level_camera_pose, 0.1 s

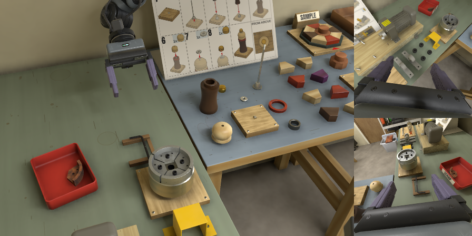R -106 549 739, 27 50 -82, -95 0 -32, 90. L 161 491 218, -62 72 31, 54 11 83, 94. Base. Camera 705, 0 66 75, 100 0 0
R474637435527550418405500468090 L540623304438572531554511583094 B500500500

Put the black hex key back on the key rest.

done
